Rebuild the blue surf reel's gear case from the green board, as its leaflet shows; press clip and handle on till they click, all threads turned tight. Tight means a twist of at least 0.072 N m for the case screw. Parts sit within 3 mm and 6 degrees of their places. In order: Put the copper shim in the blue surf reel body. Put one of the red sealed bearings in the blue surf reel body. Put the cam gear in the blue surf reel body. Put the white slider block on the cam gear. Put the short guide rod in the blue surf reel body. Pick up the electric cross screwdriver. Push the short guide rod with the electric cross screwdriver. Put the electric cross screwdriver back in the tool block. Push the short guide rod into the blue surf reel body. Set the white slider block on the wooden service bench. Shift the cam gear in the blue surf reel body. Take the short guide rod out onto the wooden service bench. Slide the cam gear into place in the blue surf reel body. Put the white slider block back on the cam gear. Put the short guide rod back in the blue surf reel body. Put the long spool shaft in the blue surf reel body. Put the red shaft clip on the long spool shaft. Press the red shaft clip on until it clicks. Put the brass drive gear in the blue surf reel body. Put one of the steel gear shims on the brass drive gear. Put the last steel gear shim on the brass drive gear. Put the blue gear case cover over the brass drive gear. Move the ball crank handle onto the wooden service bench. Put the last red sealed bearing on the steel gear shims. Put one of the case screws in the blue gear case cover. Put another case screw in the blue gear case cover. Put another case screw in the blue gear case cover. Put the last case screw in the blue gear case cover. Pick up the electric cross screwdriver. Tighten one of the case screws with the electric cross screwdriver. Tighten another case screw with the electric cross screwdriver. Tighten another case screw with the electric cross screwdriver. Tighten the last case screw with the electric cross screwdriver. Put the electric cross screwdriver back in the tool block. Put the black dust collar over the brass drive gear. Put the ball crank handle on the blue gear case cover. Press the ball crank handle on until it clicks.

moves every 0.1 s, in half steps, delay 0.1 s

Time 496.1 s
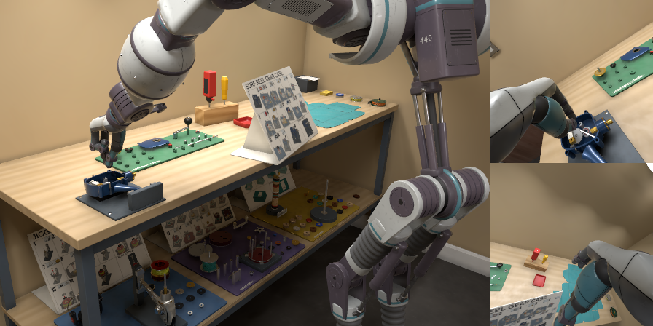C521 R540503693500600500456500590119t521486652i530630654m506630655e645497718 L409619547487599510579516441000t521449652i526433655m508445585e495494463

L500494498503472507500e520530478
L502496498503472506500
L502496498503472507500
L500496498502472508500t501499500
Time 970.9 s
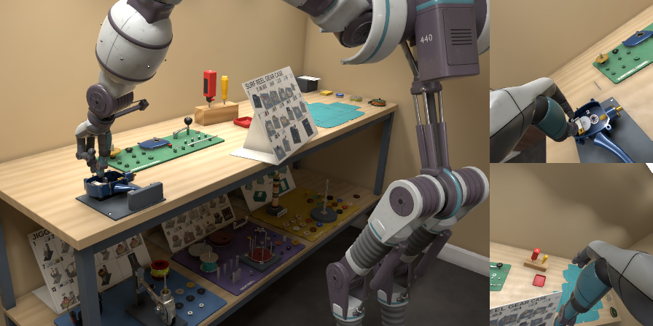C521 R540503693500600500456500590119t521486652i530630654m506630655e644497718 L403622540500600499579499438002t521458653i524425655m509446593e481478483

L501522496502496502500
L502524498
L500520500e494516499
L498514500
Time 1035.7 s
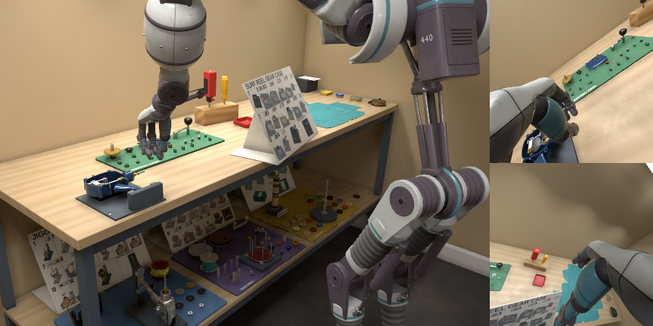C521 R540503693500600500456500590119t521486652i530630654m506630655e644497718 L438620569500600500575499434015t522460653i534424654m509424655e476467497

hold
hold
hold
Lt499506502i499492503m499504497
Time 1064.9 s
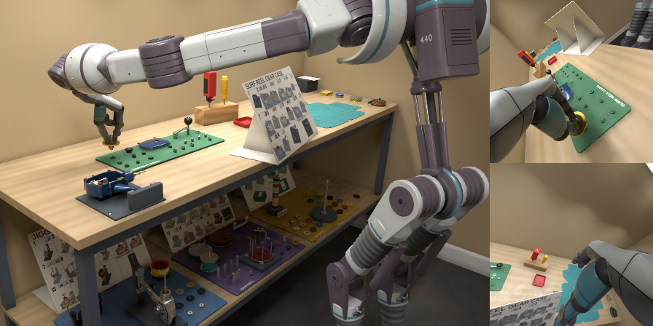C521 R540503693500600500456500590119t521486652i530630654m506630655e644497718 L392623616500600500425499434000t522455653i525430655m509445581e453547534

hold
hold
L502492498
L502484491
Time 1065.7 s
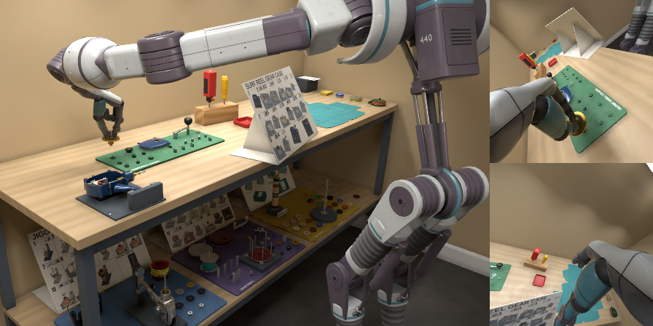C521 R540503693500600500456500590119t521486652i530630654m506630655e644497718 L393618612500600500425499434000t522455653i525430655m509444579e453543529

L515482440
L518484433
L519486427
L520488423
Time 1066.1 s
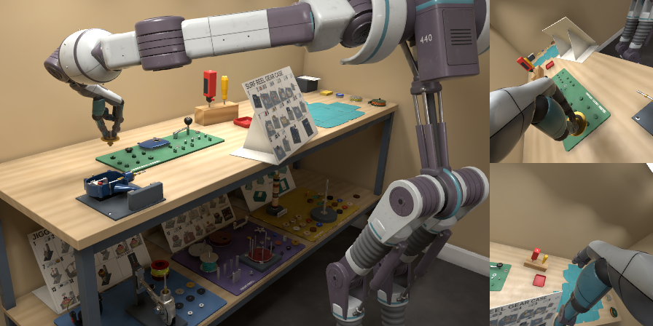C521 R540503693500600500456500590119t521486652i530630654m506630655e644497718 L396615600499600499425499434000t522455653i525430655m509444579e455533517

L521490421
L521492419
L521494419
L521496419
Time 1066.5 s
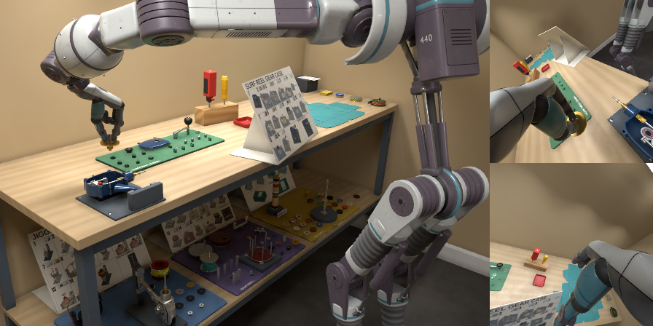C521 R540503693500600500456500590119t521486652i530630654m506630655e644497718 L401613583500600499425499434000t522455653i525430655m509444579e458515506

L519498421500502500500
L520500423
L517502431e517460481
L517504438t503492498e517470481
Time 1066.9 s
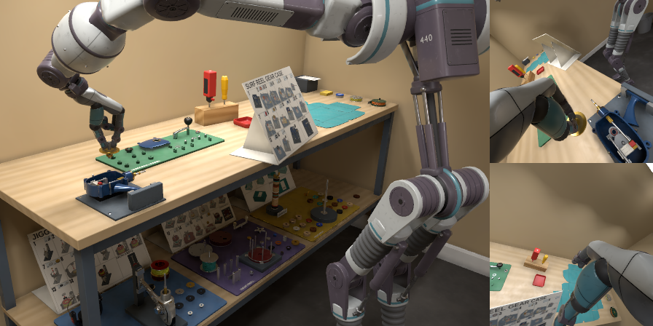C521 R540503693500600500456500590119t521486652i530630654m506630655e644497718 L405613565499600500425499434000t522455653i525430655m509444579e462501501

L514506446
L511508453
L509510464500502498500
L507510474
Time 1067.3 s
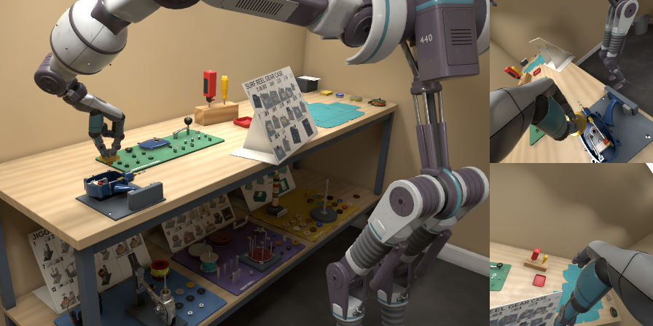C521 R540503693500600500456500590119t521486652i530630654m506630655e644497718 L408614553499600500425499434000t523455653i525430655m509444579e465495498

L503508485
L501506494
hold
hold
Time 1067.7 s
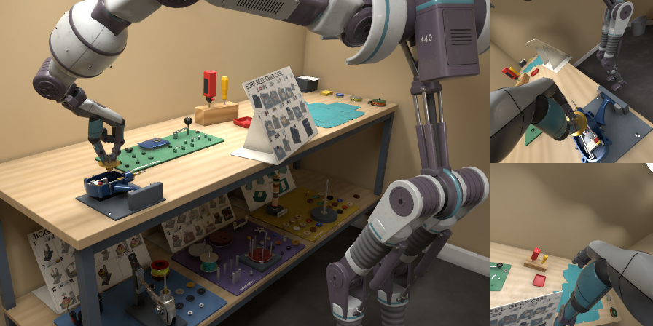C521 R540503693500600500456500590119t521486652i530630654m506630655e644497718 L409616549500600500424500435000t523455653i525430655m509444579e465495497

hold
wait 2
L500520500
L500540500
L500544500
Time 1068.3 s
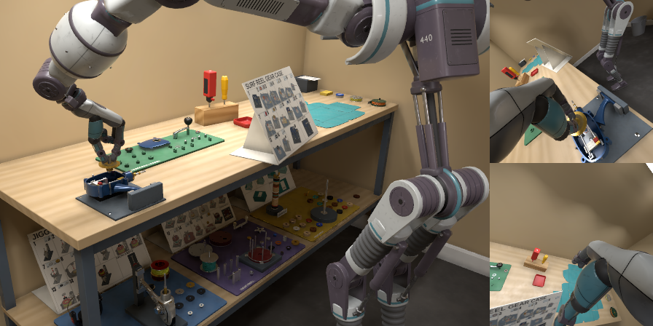C521 R540503693500600500456500590119t521486652i530630654m506630655e644497718 L409617549500600500424500435000t523455653i525430655m509444579e465496498

L500534500
L500522500
L502512500
hold
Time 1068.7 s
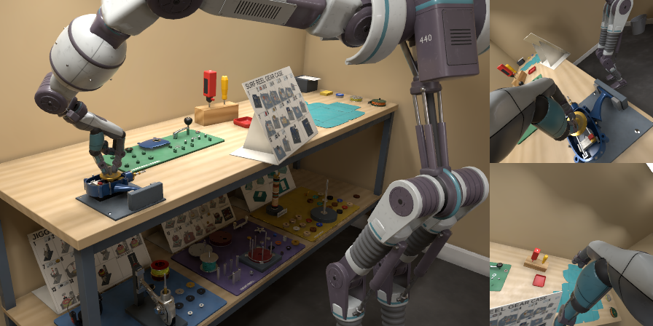C521 R540503693500600500456500590119t521486652i530630654m506630655e644497718 L409626549500600500424500435000t523455653i525430655m509444579e463501499

L500500500
hold
hold
L500502500
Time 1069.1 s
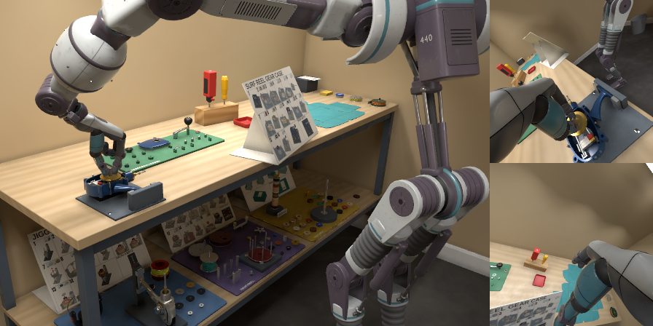C521 R540503693500600500456500590119t521486652i530630654m506630655e644497718 L409626549500600500424500435000t523455653i525430655m509444579e463501499

L500504500t500494498i500506498
Lt500498499i500502499
Lt500501500i500499500
hold
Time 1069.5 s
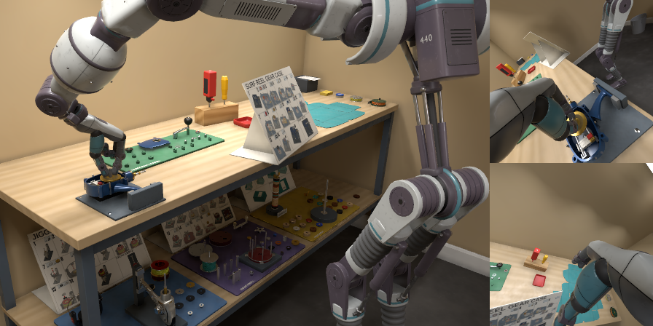C521 R540503693500600500456500590119t521486652i530630654m506630655e644497718 L409627549500600500424500435000t522456653i524429655m509444579e463502500

Li500499500
Lt500501500i500499500
Lt501503500i500497500
Lt501504500
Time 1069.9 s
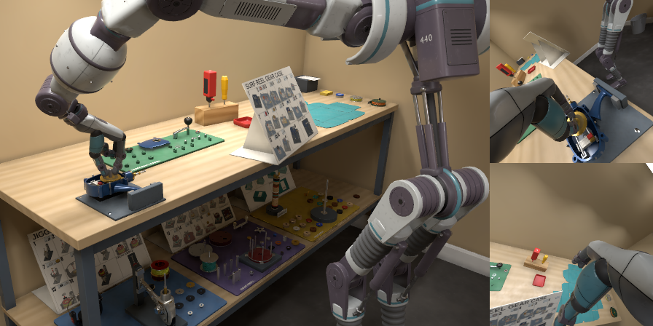C521 R540503693500600500456500590119t521486652i530630654m506630655e644497718 L409626549500600500424500435001t522457653i525428655m509444579e463501499

Lt501502500
Lt499500500i499498500m500500502
Lm500500505
L500494500m500501505
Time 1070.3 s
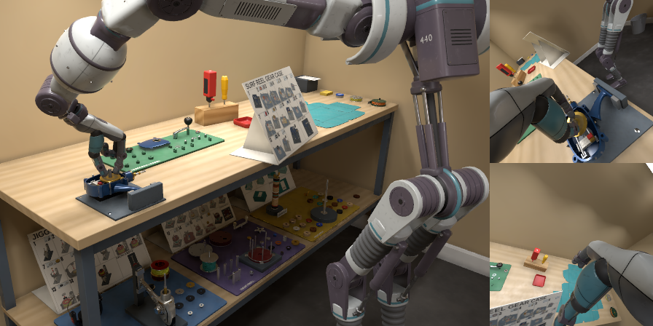C521 R540503693500600500456500590119t521486652i530630654m506630655e644497718 L409626549500600500424500435005t523460653i524425655m509445580e463501499

L500488500t499500500m500501509
L500476500m500500506
L502468500502500500500m500499505
L502460500m500500503
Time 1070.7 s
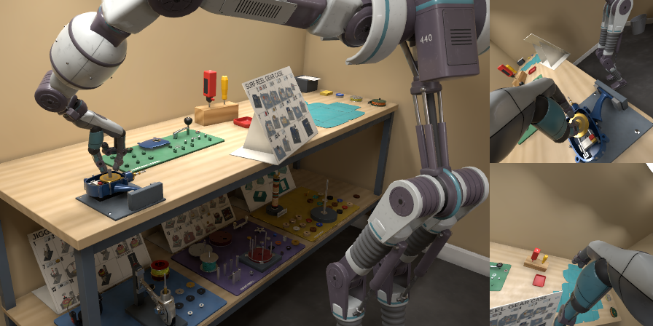C521 R540503693500600500456500590119t521486652i530630654m506630655e644497718 L409623549500600500424500435004t522459653i524424655m509445589e464500499

L500460500m500500503
L500474500
L500490500m500500502
hold
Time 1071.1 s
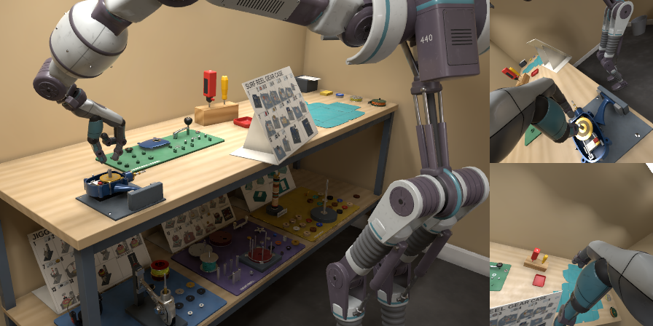C521 R540503693500600500456500590119t521486652i530630654m506630655e644497718 L410616549500600500424500435004t522459653i524424655m509445592e465494498

hold
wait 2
Li500499500
Lt518494500i499483502m500501505
Lt547474490i497448497m498488537
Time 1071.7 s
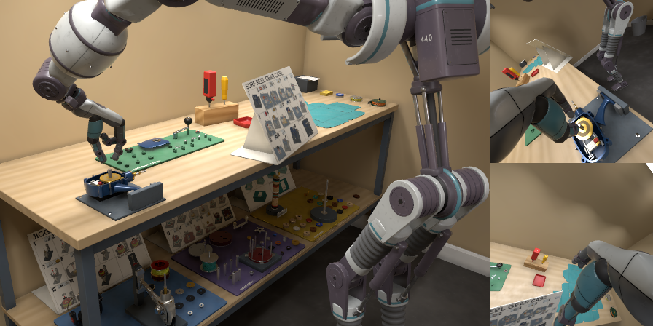C521 R540503693500600500456500590119t521486652i530630654m506630655e644497718 L410616549500600500424500435004t522459653i524424655m509445593e465494498

Lt560452472i506420481m496436562
Lt545436453i511424470m494381538
Lt507434446i511452471m500382500
Lt491456462i510479483
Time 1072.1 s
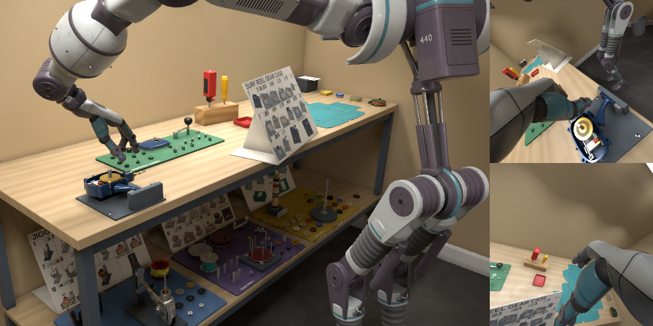C521 R540503693500600500456500590119t521486652i530630654m506630655e644497718 L410616549500600500424500435029t585417629i527348642m504388656e465494498

Lt491481483i505493493m503477484
Lt496500501i499509509m500500499
Lt497517513i490545529m499552523
Lt486534517i488586532m500609504
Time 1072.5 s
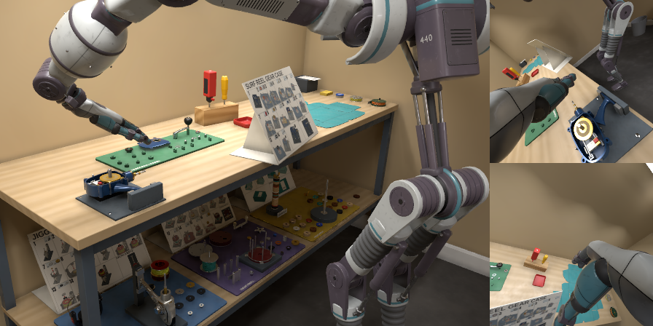C521 R540503693500600500456500590119t521486652i530630654m506630655e644497718 L410616549500600500424500435032t578376594i536329626m506317633e465494498

Lt472549510i494597518m502617460
Lt461553495i499567503m503575444
Lt469539494
Lt482521494i500508498m501504488
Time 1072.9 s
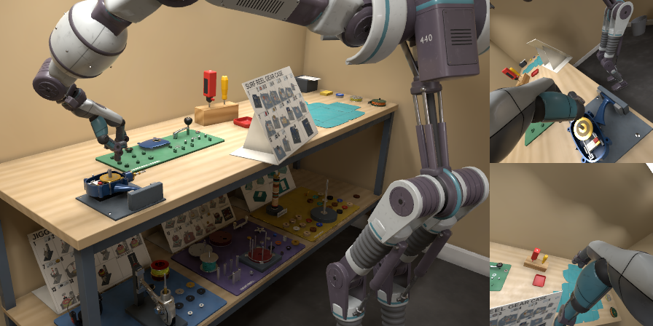C521 R540503693500600500456500590119t521486652i530630654m506630655e644497718 L409616549500600500424500435000t551422608i525427657m507442610e465494498

Lt490506495i501504499m501501492
L500500502t497502497
L501498506t498501498i501504499
L504498511t498501498i500504499
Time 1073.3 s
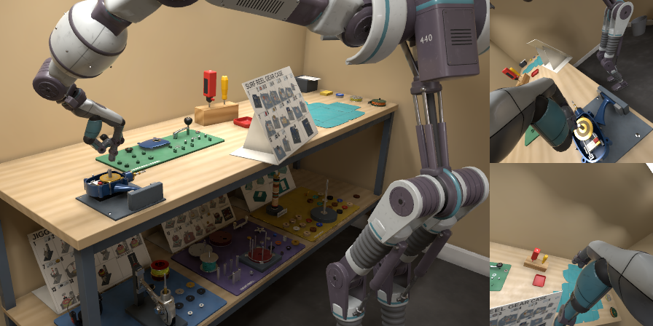C521 R540503693500600500456500590119t521486652i530630654m506630655e644497718 L409616549500600500424500435000t532445603i525436655m509446594e465495498

L507500527t498500498
L513504544t499499498
L518508562t499499498
L521510577i500501500e493522505
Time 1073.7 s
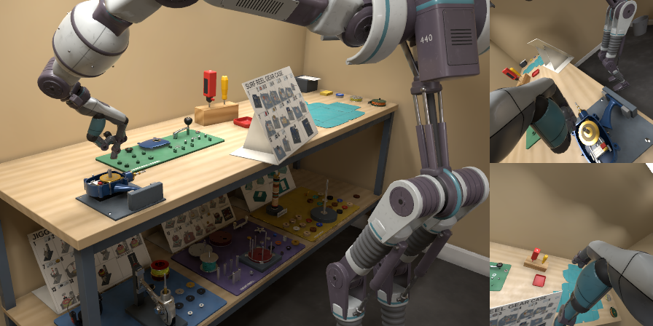C521 R540503693500600500456500590119t521486652i530630654m506630655e644497718 L411616555500600500424500435000t530446601i526439654m509446593e465495498

L526512591e489532508
L529512600e488534512
L529512600e485540517
L527514601e483550519
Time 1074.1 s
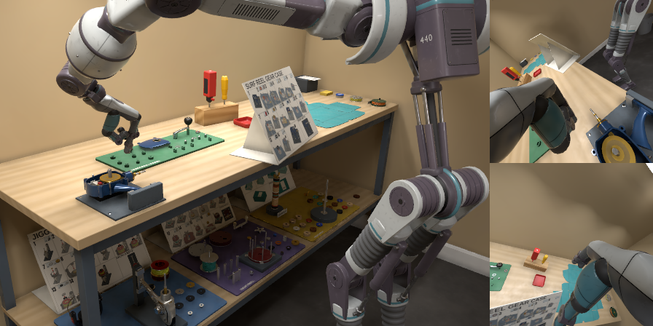C521 R540503693500600500456500590119t521486652i530630654m506630655e644497718 L417618574500600500424500435000t530446600i526440654m509446593e462501501

L527514601
L529516600
L529516598
L527516601500498502500
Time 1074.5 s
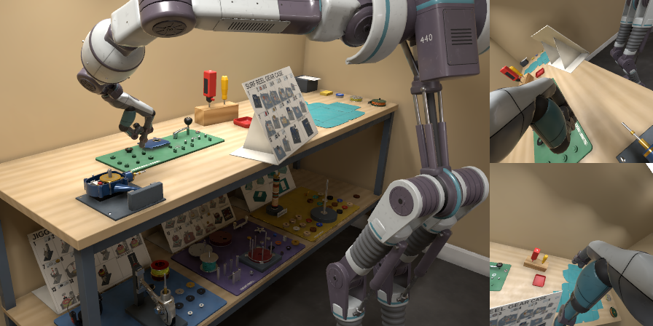C521 R540503693500600500456500590119t521486652i530630654m506630655e645497718 L424622599500600500424500435000t530446600i526440654m509446593e458517507

L527516601
L529514598
L529516598
L529516600
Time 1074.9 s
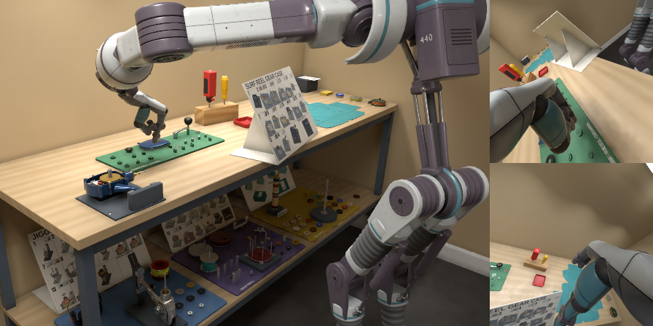C521 R540503693500600500456500590119t521486652i530630654m506630655e645497718 L429625617500600500425500434000t530446600i526440654m509446593e456530513

L529518598500500500500
L526516595
L524516585
L522514573
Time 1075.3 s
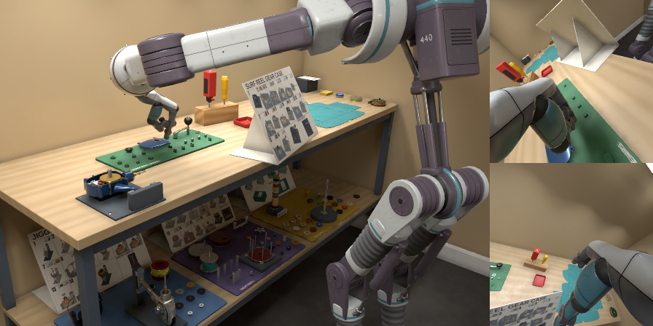C521 R540503693500600500456500590119t521486652i530630654m506630655e645497718 L435628639500600499424500435000t530446600i526440654m509446593e455546526

L517512556e498526543
L512510540
L506506521
L502504508
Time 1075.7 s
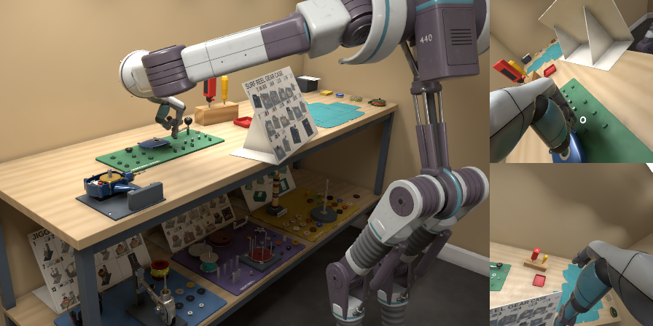C521 R540503693500600500456500590119t521486652i530630654m506630655e644497718 L439631652500600499424500435000t530446600i526440654m509446593e455554537

hold
hold
hold
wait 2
L512514488500498500500
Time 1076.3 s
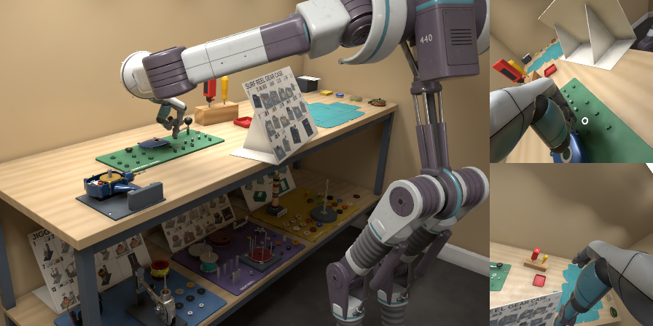C521 R540503693500600500456500590119t521486652i530630654m506630655e644497718 L439632653500600500424500435000t530446600i526440654m509446593e455554537

L520528478
L515530481
L505524493
L500518500
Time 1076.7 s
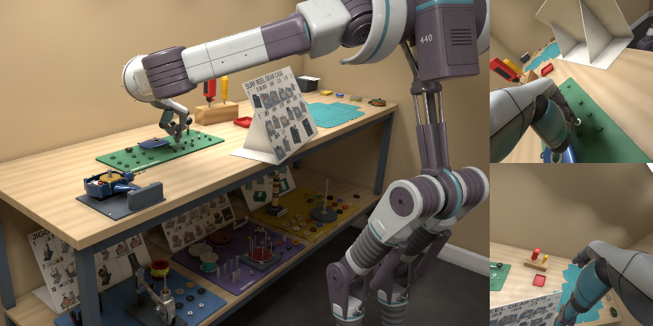C521 R540503693500600500456500590119t521486652i530630654m506630655e644497718 L442636650500600500425500434000t530446600i526440654m509446593e455554534

L500514502
hold
L500502500
hold
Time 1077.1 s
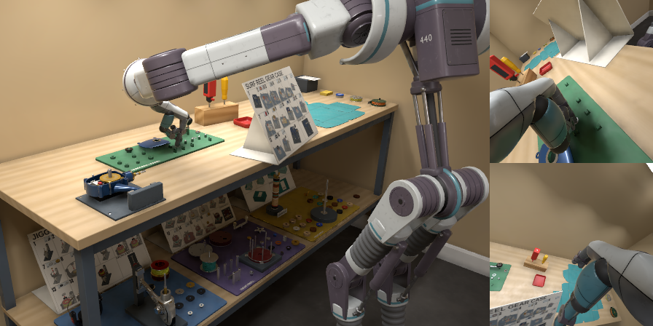C521 R540503693500600500456500590119t521486652i530630654m506630655e644497718 L442639650500600500425500434000t530446600i526440654m509446593e456555535

hold
hold
L500502500
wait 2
L500504500
L505504503
L507504505
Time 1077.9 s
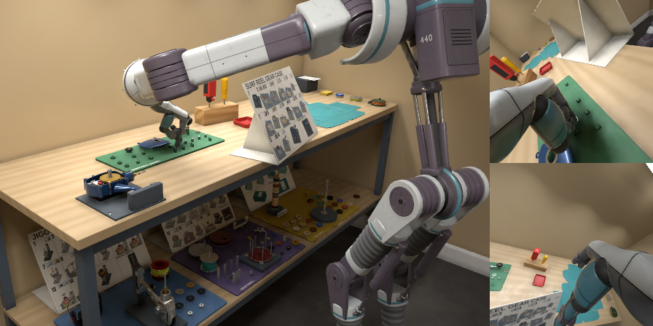C521 R540503693500600500456500590119t521486652i530630654m506630655e644497718 L442639650500600500425500434000t530446600i526440654m509446593e456555535

L512504508
L514506510
L514506510i500498501
L511506506
